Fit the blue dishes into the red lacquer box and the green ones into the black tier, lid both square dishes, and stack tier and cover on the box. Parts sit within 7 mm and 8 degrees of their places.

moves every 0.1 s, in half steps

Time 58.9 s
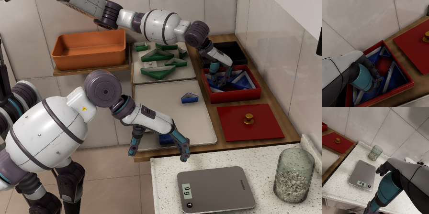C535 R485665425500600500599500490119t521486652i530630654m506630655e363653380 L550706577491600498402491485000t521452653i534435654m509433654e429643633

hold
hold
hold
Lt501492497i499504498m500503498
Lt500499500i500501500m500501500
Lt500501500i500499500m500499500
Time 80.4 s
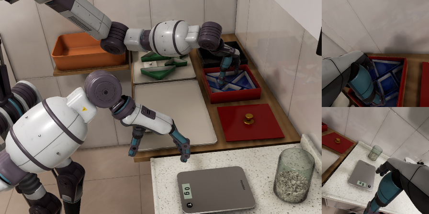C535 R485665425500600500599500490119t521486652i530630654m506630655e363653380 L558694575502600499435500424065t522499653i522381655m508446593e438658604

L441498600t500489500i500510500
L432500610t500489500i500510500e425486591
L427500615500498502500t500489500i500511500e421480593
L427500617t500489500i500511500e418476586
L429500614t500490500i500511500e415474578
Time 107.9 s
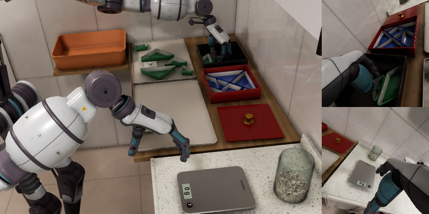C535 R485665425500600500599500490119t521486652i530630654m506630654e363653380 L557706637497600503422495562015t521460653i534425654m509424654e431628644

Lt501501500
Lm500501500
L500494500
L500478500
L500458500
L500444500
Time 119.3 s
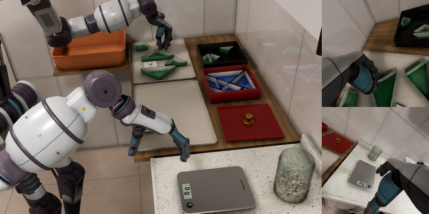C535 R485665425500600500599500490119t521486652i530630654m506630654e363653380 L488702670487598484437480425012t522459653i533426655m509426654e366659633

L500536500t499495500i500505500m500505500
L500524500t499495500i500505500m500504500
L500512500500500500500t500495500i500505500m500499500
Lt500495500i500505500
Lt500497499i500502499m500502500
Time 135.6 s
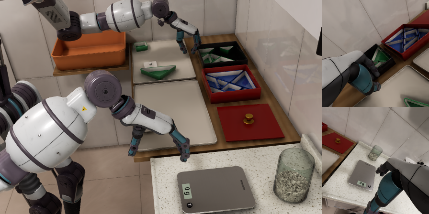C535 R485665425500600500599500490119t521486652i530630654m506630654e363654380 L518694637508600501400508499018t522461654i533423655m509423655e379655638

L391506426501438486500e363530451
L389512423503436485500e371520450
L386520419505434485500e383522438
L387524417505434485500e403520434
L399524423508438486500e423534410
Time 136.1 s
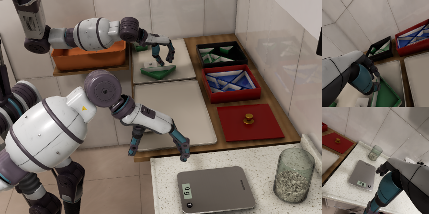C535 R485665425500600500599500490119t521486652i530630654m506630654e363653380 L492697620518598510416521449018t522461654i533423655m509423655e346662624

L410526431508446490500e437552375
L433520445507458495500e461542397
L455518463506472497500e479520441
L480510481504486499500
hold
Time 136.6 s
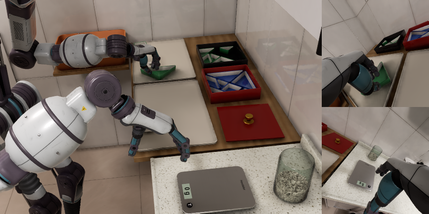C535 R485665425500600500599500490119t521486652i530630654m506630654e363653380 L475701609520596521439529426018t522461654i533423655m509423655e335669604

L500504498
hold
hold
hold
Le500504490
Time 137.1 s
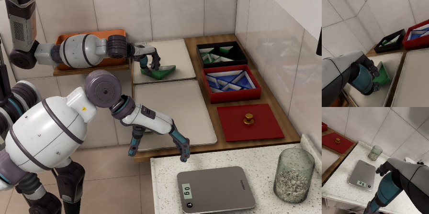C535 R485665425500600500599500490119t521486652i530630654m506630654e363653380 L475702609519596521439529426018t522461654i533423655m509423655e335669603

Le497514462
Le494524432
Le493526418
Le497524417
L502498500e501522416
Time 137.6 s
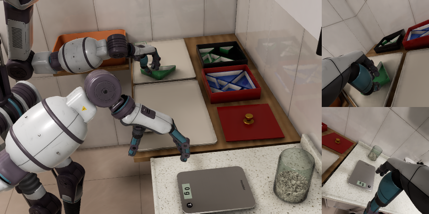C535 R485665425500600500599500490119t521486652i530630654m506630654e363653380 L475702609519596521438528426018t522461654i533423655m509423655e334675588

Le501520414
Le506516418
Le508514419
Le509510435
hold
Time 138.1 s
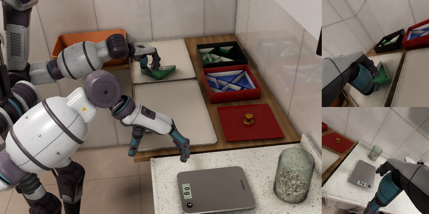C535 R485665425500600500599500490119t521486652i530630654m506630654e363653380 L475702609519596521438528426018t522461654i533423655m509423655e335679567

hold
hold
hold
hold
L500516500t500497500i500502500m500502500e493496519
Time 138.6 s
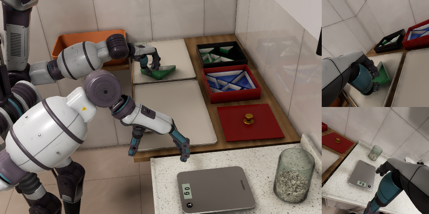C535 R485665425500600500599500490119t521486652i530630654m506630654e363653380 L475702609519596521439528426018t522461654i533423655m509423655e335679567

L498532500t500494500i500505500m500505500e489490543
L498534502500500502500i500505500e490490548
L500520502t500494500i500506500m500505500e494494536
L500510500t500495500i500506500m500505500e497496519
Lt500495500i500506500m500505500e497498507
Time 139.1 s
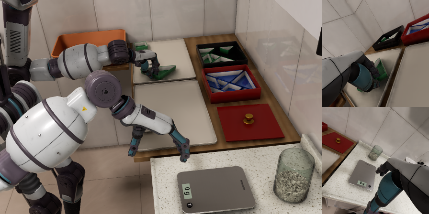C535 R485665426500600500599500490119t521486652i530630654m506630654e363654380 L475708609518596521438528426002t522453654i533431655m509430655e333677575

L502498498t500495500i500506500m500505500
Lt500495498i500503499m500502499
Lt501486495i499507497m500505497
Lt502478491i497511495m499509494
Lt502476490i497512495m499510494
Lt502476490i497513495m499511494
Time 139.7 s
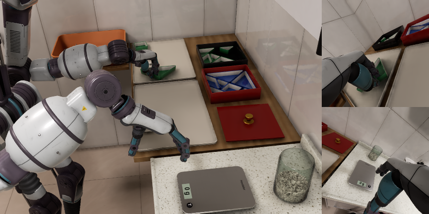C535 R485665425500600500599500490119t521486652i530630654m506630654e363653380 L475708609518596521438528426000t522450653i533433655m509432654e333677575

L500496500e501498514
L500492500e500494533
L500476500e501490553
L500456502e506486570
L502434502e512486579
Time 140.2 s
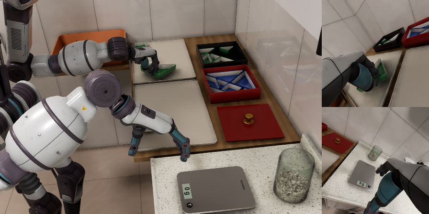C535 R485665425500600500599500490119t521486652i530630654m506630654e363653380 L475703609518596521438528426000t522450653i534433655m509432654e333675585

L509416504500504500500e524490567
L529412513500514500500e536492567
L551422523500526502500e550486585
L578450539500538502500e553470616
L599478551500548500500e555450636
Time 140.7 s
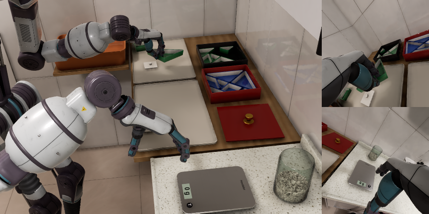C535 R485665425500600500599500490119t521486652i530630654m506630654e363653380 L486684613521596518426528438000t522450653i534433655m509432654e344671607

L608496558500554500500e557432646
L614498559498558498500e561416648
L616498558498560498500e570426617
L616498558498558498500e581452575
L614498557497556496500e589472545
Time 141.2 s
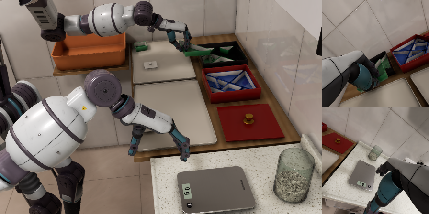C535 R485665425500600500599500490119t521486652i530630654m506630654e363654380 L513684625526596507406527478000t522450653i534433655m509432654e364654639

L612498557497556496500t503477491e599476533
L608498558497554496500e609474527
L605496554499552496500e617454538
L594500550500546498500e617444538
L585498546500540498500e610448525
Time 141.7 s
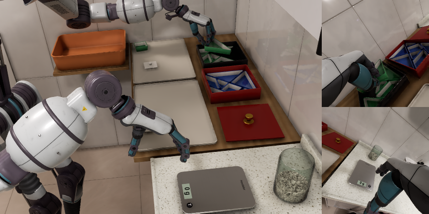C535 R485665425500600500599500490119t521486652i530630654m506630654e363654380 L541684638526596494407527525000t522450653i534433655m509432654e394643648

L578496541498536498500
L570498536500532498500
L560498530500528498500e599470486
L553498525500526498500e592458492
L549498526500524500500e592450492
